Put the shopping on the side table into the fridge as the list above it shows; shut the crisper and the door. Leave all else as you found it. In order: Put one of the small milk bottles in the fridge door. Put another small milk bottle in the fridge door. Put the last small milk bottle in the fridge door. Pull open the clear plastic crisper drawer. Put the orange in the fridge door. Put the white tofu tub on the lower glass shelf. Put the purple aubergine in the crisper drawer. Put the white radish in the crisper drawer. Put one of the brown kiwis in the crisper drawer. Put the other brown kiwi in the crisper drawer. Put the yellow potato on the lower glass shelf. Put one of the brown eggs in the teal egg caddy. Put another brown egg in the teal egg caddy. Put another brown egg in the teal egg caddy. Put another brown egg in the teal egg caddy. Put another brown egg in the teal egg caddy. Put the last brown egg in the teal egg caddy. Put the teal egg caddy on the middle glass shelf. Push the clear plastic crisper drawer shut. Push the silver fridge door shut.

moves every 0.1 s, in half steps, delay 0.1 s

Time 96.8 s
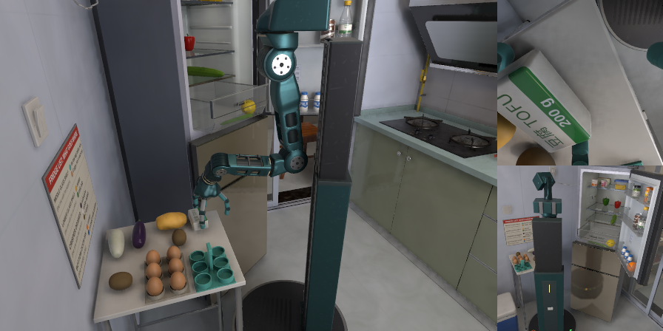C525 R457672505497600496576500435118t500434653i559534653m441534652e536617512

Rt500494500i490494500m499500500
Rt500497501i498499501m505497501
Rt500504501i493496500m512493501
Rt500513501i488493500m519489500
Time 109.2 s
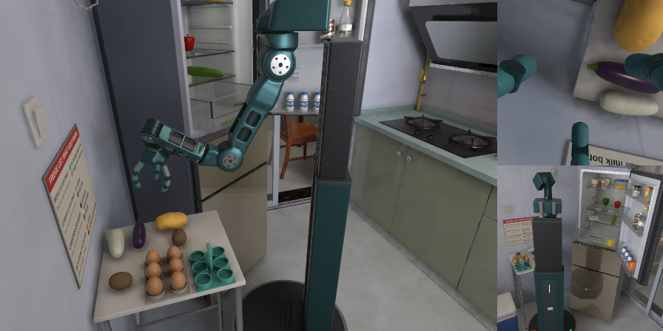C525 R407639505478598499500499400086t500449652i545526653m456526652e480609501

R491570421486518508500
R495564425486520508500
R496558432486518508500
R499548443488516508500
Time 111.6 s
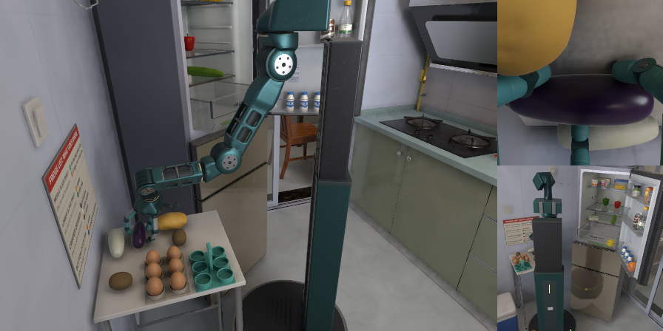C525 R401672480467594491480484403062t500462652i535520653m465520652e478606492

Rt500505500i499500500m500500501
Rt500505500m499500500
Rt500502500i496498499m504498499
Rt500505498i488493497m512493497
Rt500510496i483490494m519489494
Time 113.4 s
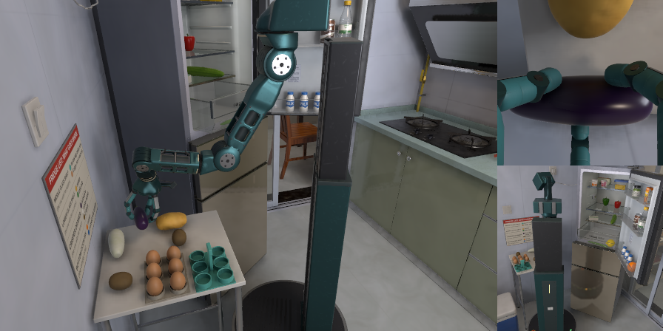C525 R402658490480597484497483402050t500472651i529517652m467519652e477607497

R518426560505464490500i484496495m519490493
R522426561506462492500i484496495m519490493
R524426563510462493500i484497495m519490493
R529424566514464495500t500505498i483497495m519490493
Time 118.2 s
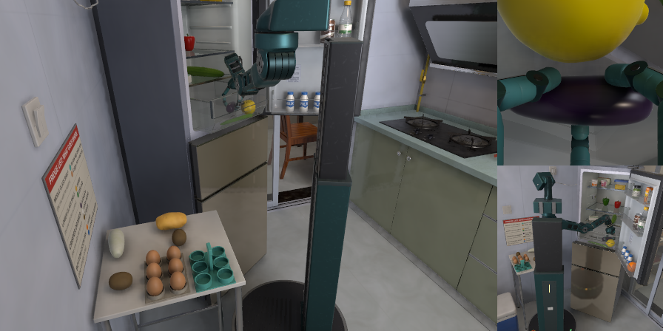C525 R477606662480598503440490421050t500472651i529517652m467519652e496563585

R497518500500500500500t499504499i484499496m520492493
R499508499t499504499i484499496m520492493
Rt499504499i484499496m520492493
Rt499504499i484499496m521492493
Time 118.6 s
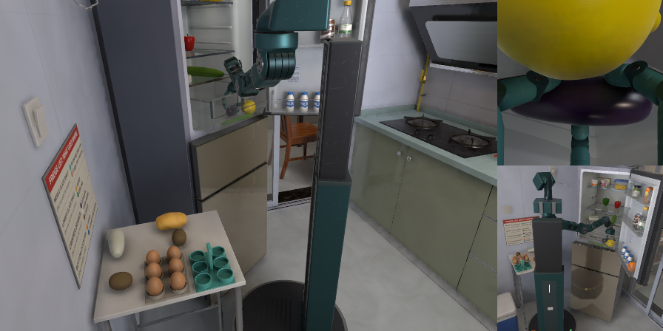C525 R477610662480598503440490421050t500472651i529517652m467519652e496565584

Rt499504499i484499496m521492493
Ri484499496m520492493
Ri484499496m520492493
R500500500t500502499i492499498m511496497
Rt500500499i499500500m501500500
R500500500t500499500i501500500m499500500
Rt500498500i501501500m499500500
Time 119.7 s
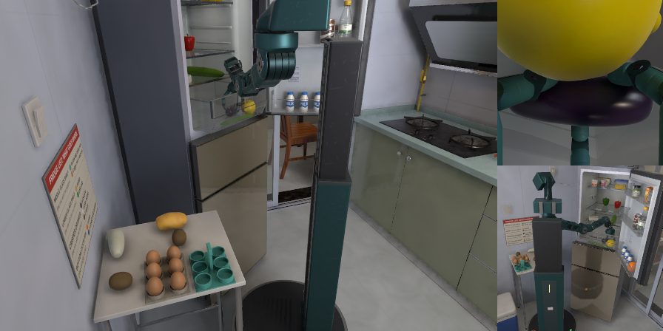C525 R477610662480598503440490421056t500469652i532518652m464521652e496565584

R502442493501498499500t500485500i511506500m490506500
R500424486503492494500i506503500m496502500
R494414473505484487500m502499500
R486408456508480482500m504498500
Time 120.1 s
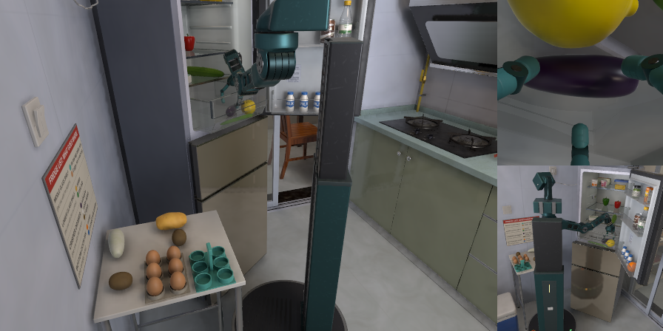C525 R477597660483598504443493418085t500451652i543525652m454527652e494563584

R479410440513478482500t500493500i505503500m497502500
R474416429519478482500t500492500i506504500m495503500
R471424420522480485500
R471434411526484489500
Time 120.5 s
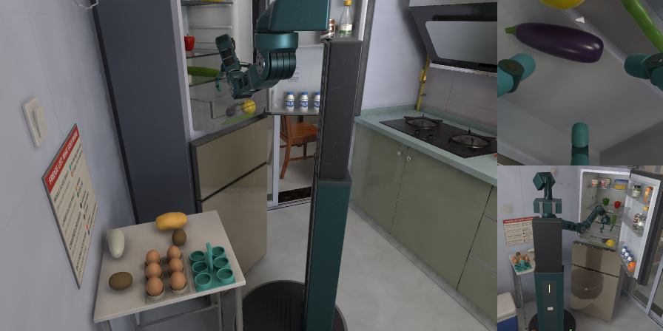C525 R473580649493599513455508411091t500446652i546527652m453527652e489567580

R476444405527486494500
R477452400528486495500
R477460397528488498500
R476470393527490502500
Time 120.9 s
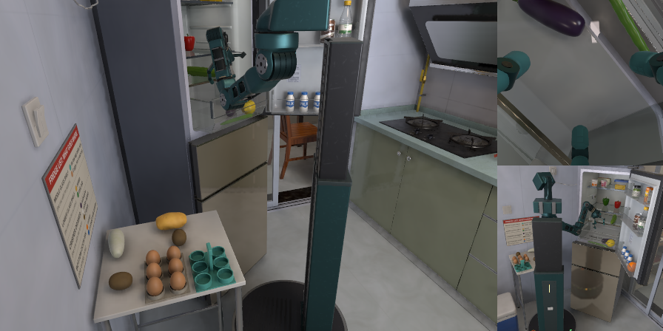C525 R468566630496594533466530411097t500443652i549528652m451528652e480576570

R473478390524488505500
R471486390522488506500
R466494394517488509500
R458500397511486509500
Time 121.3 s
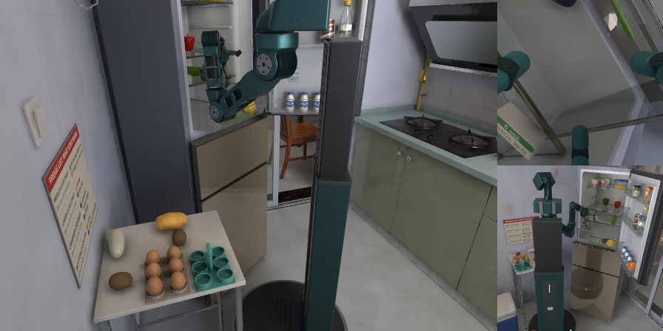C525 R462561607489586550473546416097t500443652i549528652m451528652e470585556

R449510402505484506500
R442520409500482503500
R437530416494482497500
R437540419492482491500
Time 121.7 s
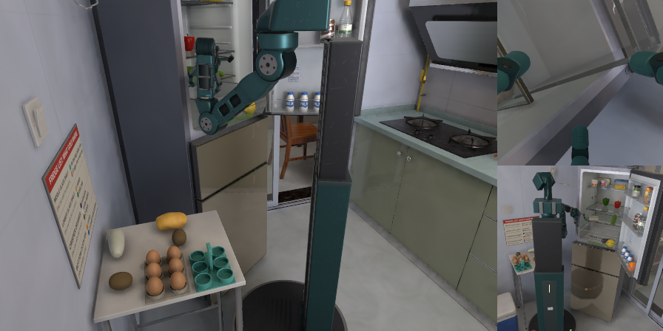C525 R451562586479582553480550416097t500443652i549528652m451528652e463590538

R440550422490480487500
R444556423491480484500
R446560425491480484500
R444562429492480483500
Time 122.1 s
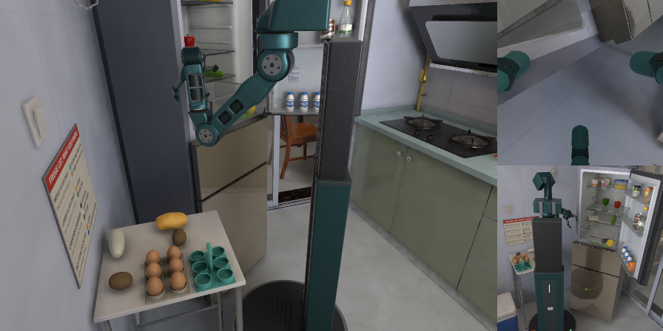C525 R438573568479587545497545411097t500443652i549528652m451528652e463595523

R443564430492478480500
R441564432493476481500
R442566433493474484500
R444566432495474486500
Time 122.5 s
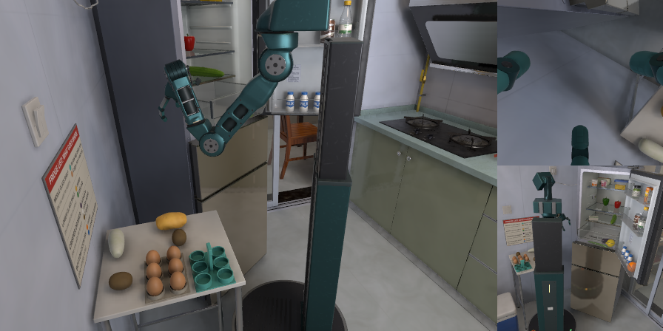C525 R426587552486592538518540410097t500443652i549528652m451528652e466600512

R445566431496474487500
R448568431496476490500
R448568431496476493500
R450568429495476494500
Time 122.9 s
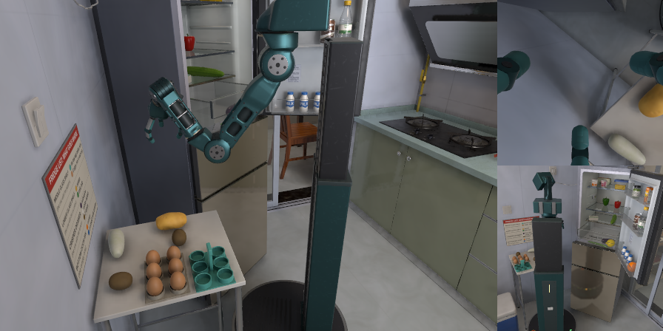C525 R414602537489594533538534414097t500443652i549528652m451528652e470603505

R454568428496476496500
R455568427494476497500
R457568425492478500500
R458568424491478503500
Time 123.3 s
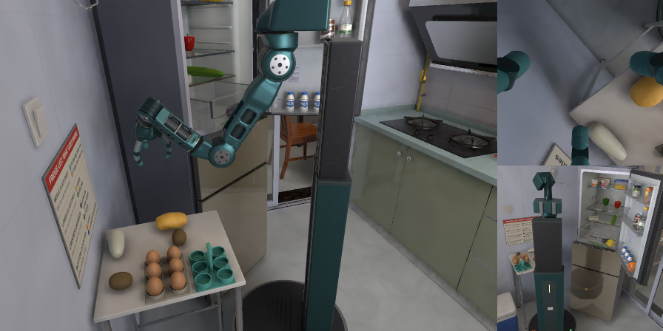C525 R402619519487596527556529422097t500443652i549528652m451528652e474605499

R463566423491478505500
R464566421489480505500
R467566421487482507500
R468566420486482508500
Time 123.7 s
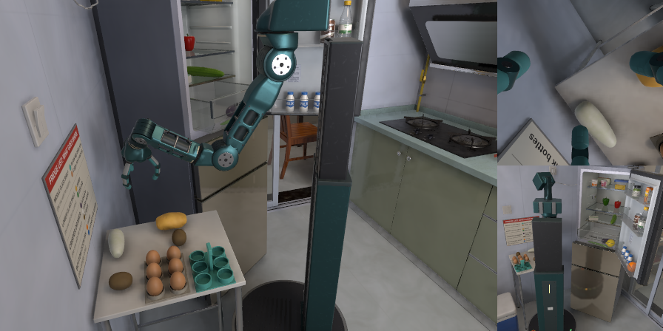C525 R395632504482597519566526429097t500443652i549528652m451528652e476606496

R471564417484484509500
R474564414481484509500
R478560419480486511500
R482554423480488511500
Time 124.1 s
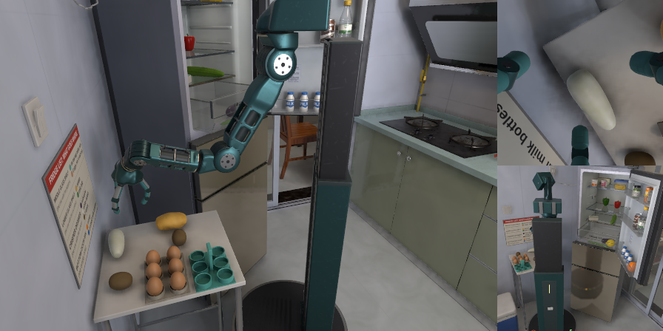C525 R388646486475597505573522435097t500443652i549528652m451528652e477606493

R486546433481490509500
R490536446484492507500
R495524466487494504500
R498510486
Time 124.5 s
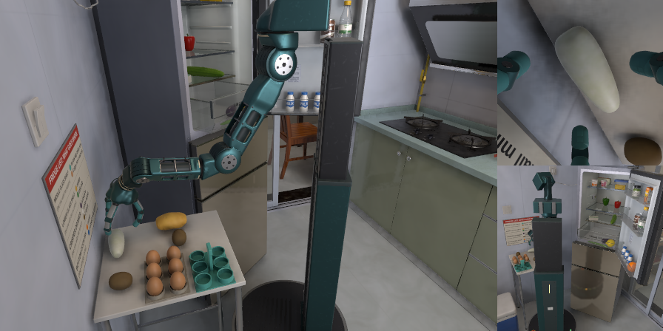C525 R385657470470595491576518438097t500443652i549528652m451528652e477605490

hold
hold
hold
hold
R496516498
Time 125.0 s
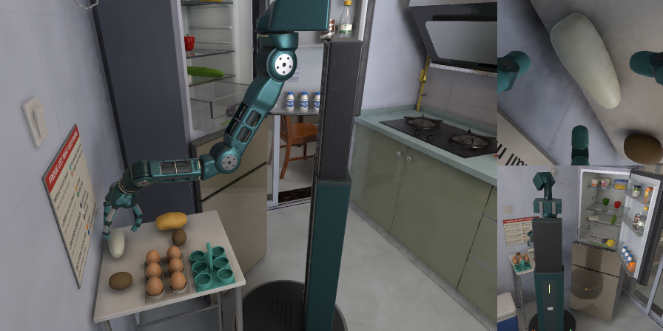C525 R385658469469594487577517438097t500443652i549528652m451528652e477606490

R490534495
R489538494
R489536494
R490528495
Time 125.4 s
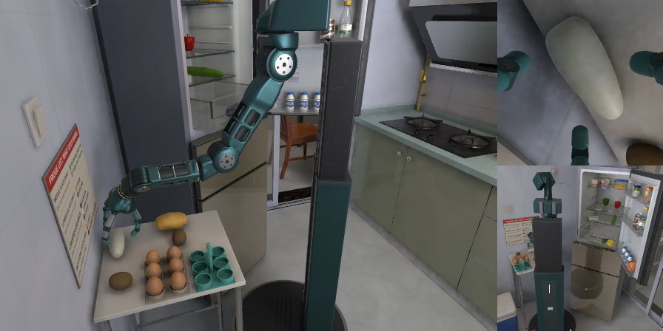C525 R383664468469594487577517438097t500443652i549528652m451528652e475604489

R494522497t500504500i497498500m503498500
R496516498t500506500i495497500m505497500
R496512498
R497506500t500505500i495497500m504497500
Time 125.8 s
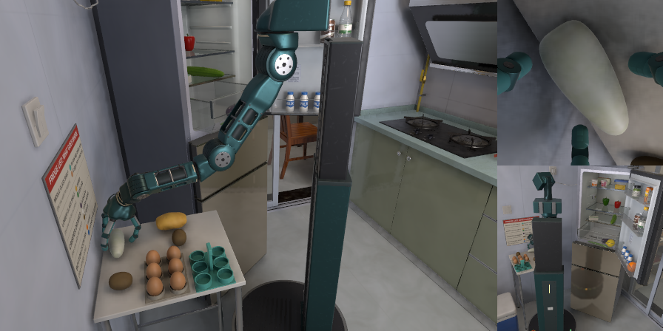C525 R382669467469594487577517438092t500446652i547527652m453527652e472602488

Rt500505500i496497500m504497500
R500500500t500505500i496497500m504497500
Rt500505500i496498500m504498500
Rt500505500i496498500m504498500
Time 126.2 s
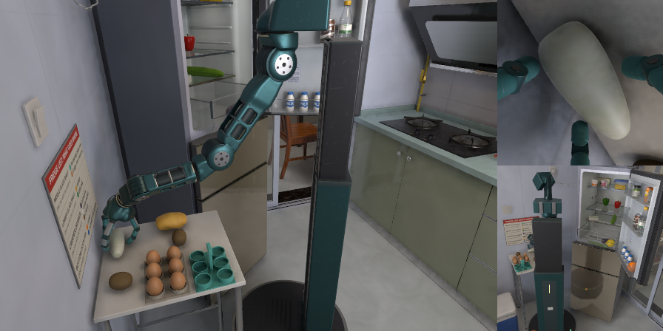C525 R381670467469594487577517438080t500452652i542524652m458524652e472601488

Rt500505500i496498500m504498500
Rt500505500i496498500m504498500
Rt500505500i496498500m504498500
Rt500499500i496498500m504498500
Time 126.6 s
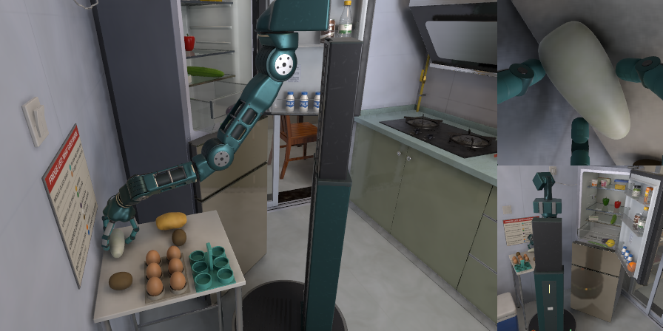C525 R381670467469594487577517438070t500458652i538522652m462522652e472601488

Rt500498500i500500501m504498500
Rm504498500
Ri501500500m504498500
Rm504498500
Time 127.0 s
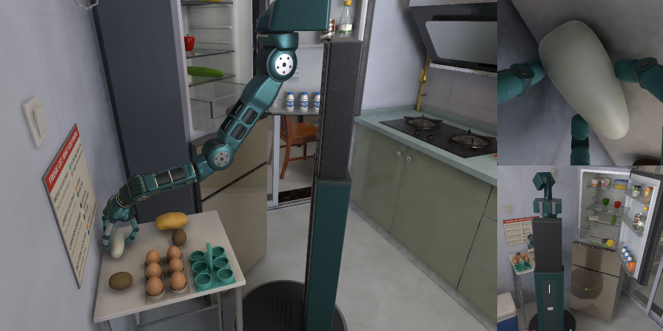C525 R381670467469594487577517438065t500457652i537521653m468519652e472601488

Rm504498500
Rt500501500i498499500m501499500
Rt500506499i491495498m507496498
Rt500511498i485491496m513493496
Rt500513497i481489495m516491494
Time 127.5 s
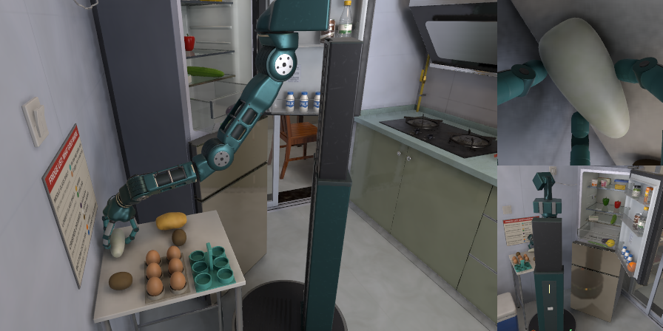C525 R381670467469594487577517438059t500461652i535520652m470517652e472601488

R500498503i482490495
R498488510500504497500i481489494m515492494
R497476523497508494500t500506498
R496462534493512490500i482490495m514493495
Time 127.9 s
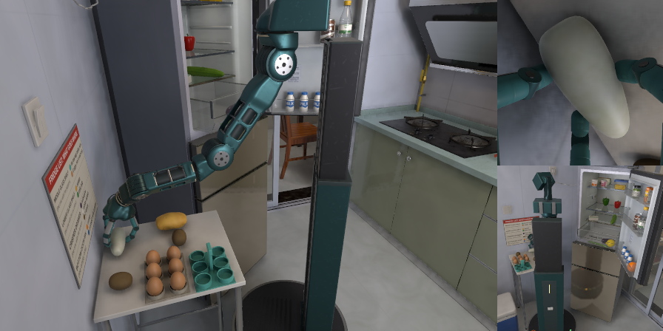C525 R381667469471595488575515436056t500465651i536521652m472516651e471601489

R499454545489514486500i482490495m514493495
R503442555482516484500t500505499i482490495m514493495
R507436565475516482500i482490495m514494495
R512434568471514484500i481491495m514494495
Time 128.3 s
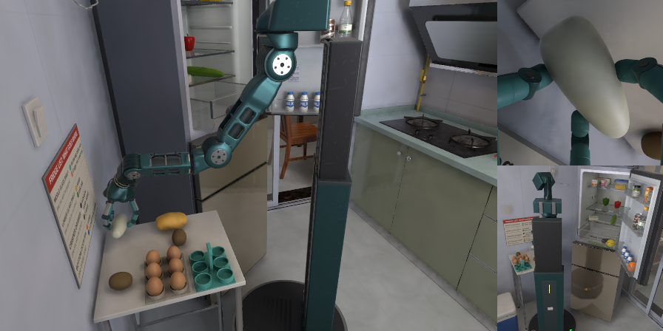C525 R381658479478596480569501428055t500465651i536521652m472516651e470602493

R516432570468512484500i481491495m515494495
R523428571466510488500i481491495m515495495
R526424571465506492500i481491494m515495495
R535424572466502496500i481491494m515495495
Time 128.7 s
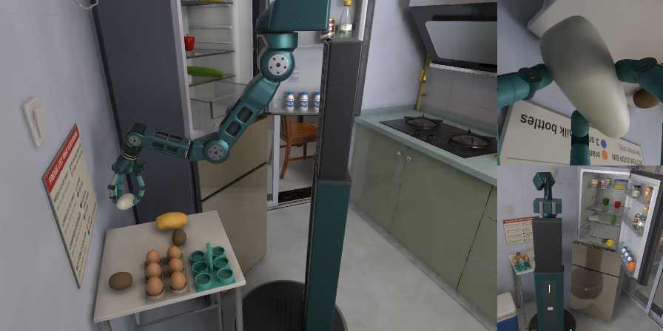C525 R387640495485589456562473426055t500465651i536521652m472516651e469603508

R536422570467500500500i481491494m515496495
R540422569469498505500i481491495m515496495
R542422568473498509500i481491495m515496495
R545424565478496512500i481492495m516497495
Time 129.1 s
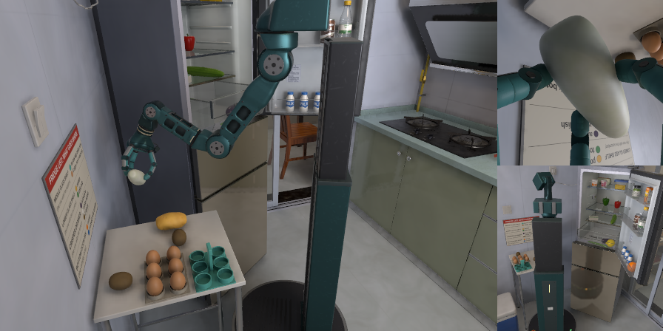C525 R395623509483576437564460434055t500465651i536521652m472516651e472604520

R549424564483494514500i480492494m516497495
R551424562485494517500i480492494m516497495
R551424562491496520500i480492494m516497495
R552426561495498521500i480492494m516498495
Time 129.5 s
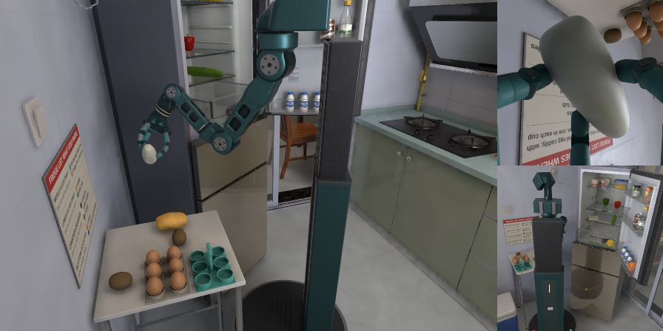C525 R404608521477567429570461440055t500465651i536521652m472516651e476604528

R555426561499498523500i480492494m516498495
R558426558504498524500t500504499i480492494m516498495
R561428558506500524500i480492494m516498495
R561430558511502526500i480492494m516498495
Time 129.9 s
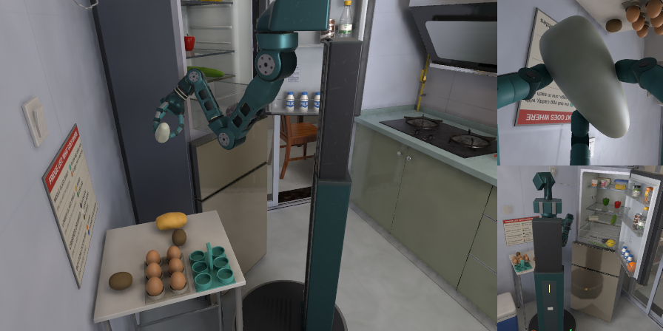C525 R416592534466563430576475440055t500465651i536521652m472516651e481604537

R561430561515504524500i480492494m516498495
R562432563519508523500i480492494m516498495
R562436563522512523500i480492494m517499495
R560440564525518521500t500503499i480492494m517499495
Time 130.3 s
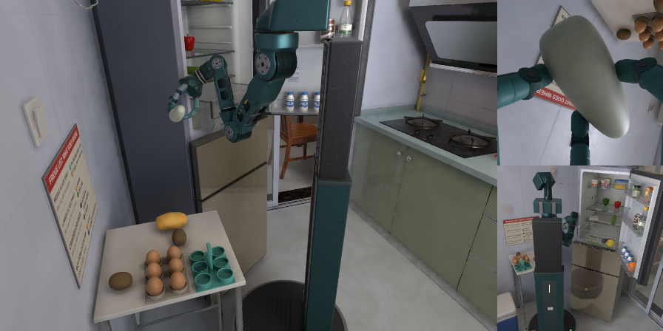C525 R430577548451564440576497435055t500465651i536521652m472516651e486601548

R559444565525522518500i480492494m517499495
R553450568524524513500i480493494m517499495
R549458572522526509500i480492494m517499495
R543464578520530506500i480493494m517499495
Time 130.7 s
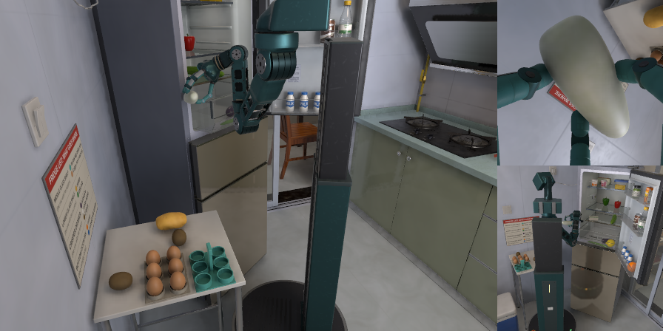C525 R441566563435566463563519425056t500465651i536521652m472516651e494597559

R537468583518532505500i480493494m517499495
R530476593518534502500i480493494m517499495
R523484600516534499500i479493494m517499495
R514498602514530495500i479493494m517499495
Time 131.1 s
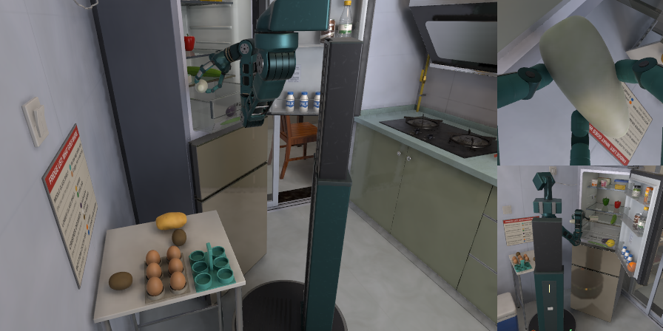C525 R449560583427567489542532415056t500465651i536521652m472516651e500593567

R504510603512528492500i479493494m516499495
R497524602509526486500i479493494m516499495
R492538599508526482500i479493494m516499495
R490556589505524479500i479493494m516499495
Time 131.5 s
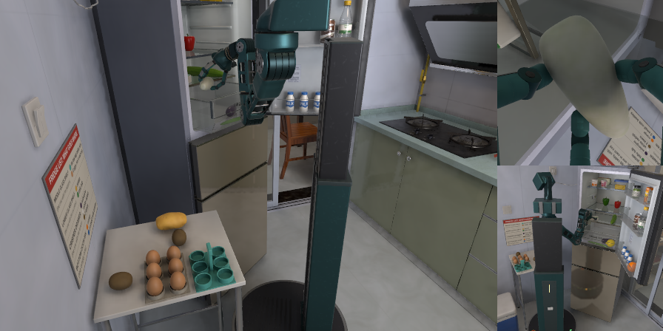C525 R450563606432573509528536411056t500465651i536521652m472516651e500591568

R491572575502520476500i479494494m516499495
R493590554495518474500t501503500i479494494m516499495
R495602535491514476500i479494494m516499495
R498602518491512479500i479494494m516499495
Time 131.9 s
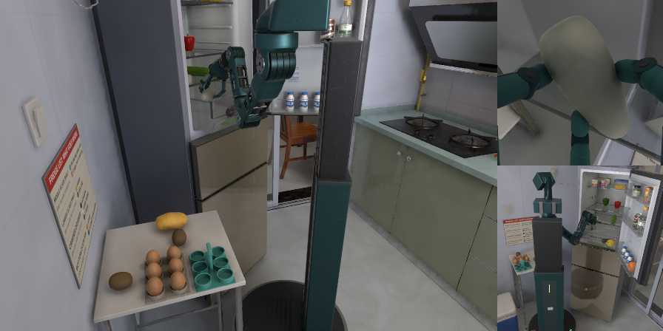C525 R449580621448584516520530407056t500465651i536521652m472516651e496593565

R501596507491510481500t501503499i478494494m516499495
R503580500493506487500t501503499i478494494m516499495
R501562499496504493500t501503499i478494494m516499495
R501546499497502497500i479494494m516499495
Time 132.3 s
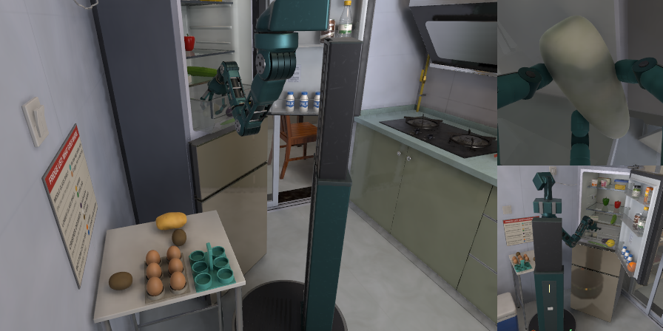C525 R450599623459590514518523404056t500465651i536521652m472516651e496598558

R501534499499502499500i478494494m516499495
R500524500t501502499i478494493m516499495
R499518499t501502499i478494493m516499495
Rt501502499i478495494m516499495
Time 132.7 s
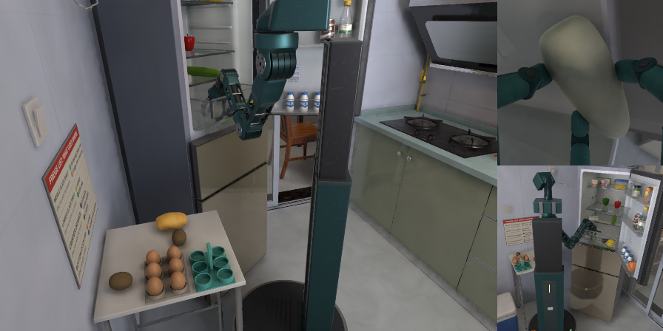C525 R450607623460591513517521404056t500464651i536521652m472516651e497602554

Rt501503499i479495494m516498495
Rt501503499i479495494m516498495
Ri478495494m516498495
R500500500t501502500i484495496m511497497
Rt500501500i494499499m504500499
R500502500t500499500i501500500m499500500
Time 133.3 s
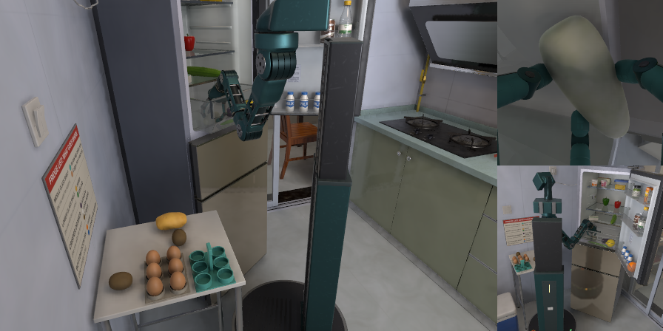C525 R450608623460591513517521404056t500465651i536521652m472516652e497602554

Rt500498500m499501500
Rt500497500i501500500m498501500
Rt500497500i501501500m498501500
R501496499t500494500i504503500m493504500
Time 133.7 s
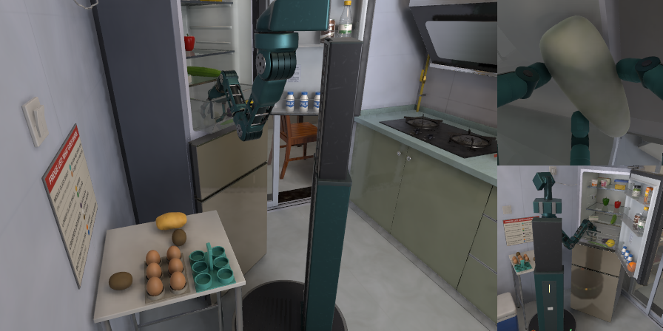C525 R450608623460591513517521404060t500462651i538522652m470517652e498602554

R503478497t500488501i509505500m486508500
R504454499501500499500t500487501i510506500m485509500
R503430497507498496500t500490501i506503500
R497412494516496493500i501501500
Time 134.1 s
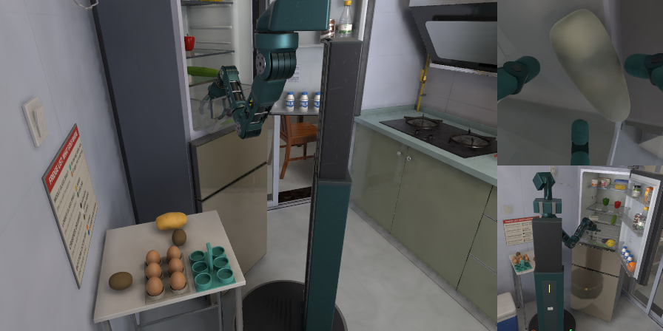C525 R451601623461591514517522404085t500450652i546527652m457525652e497600556

R495400489524498491500
R496394484530502488500t500503500i497499500m503498501
R505398470530512488500t500505500i493496500m505497501
R515410458527520491500t500505500i496497500
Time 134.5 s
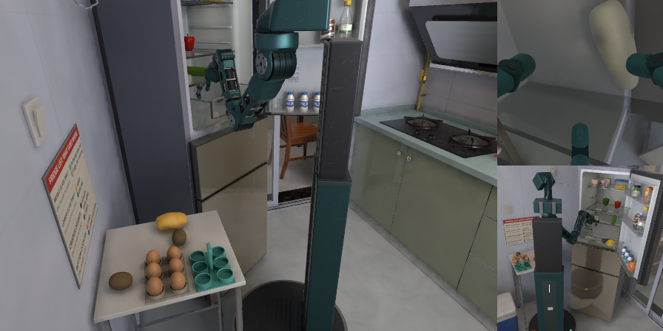C525 R450579621468589532519539410087t500449652i546526652m455526652e489594560

R524428444523528498500t500505500i496497500m504498500
R527446433515534505500t500505500i496498500m504498500
R518466420507534510500i495497499m505497499
R504480408501530513500t500502500i499499500m502499500
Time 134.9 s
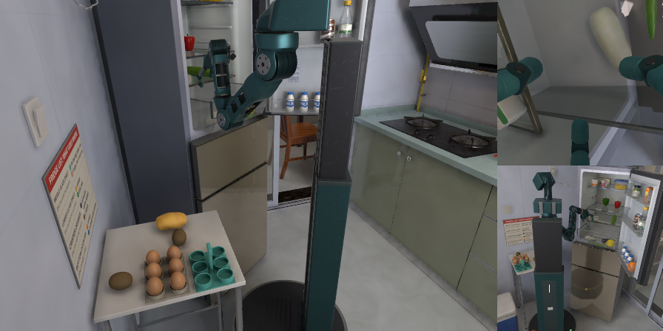C525 R456564609476583551500552415075t500455653i540523652m460523653e479591556

R480494403498520510500t500503500i496498500m504498500
R459506401494508505500t500501500i500500501m499500500
R445520404492496497500t500499500
R442530409492488491500t500499500
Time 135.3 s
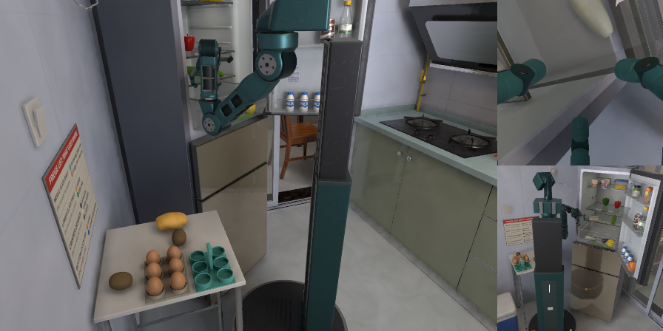C525 R450564588476582552487550415069t500457653i538522652m463521652e466591543

R442538415492482486500
R441546418492478480500
R444552421492476477500
R444554421492474477500
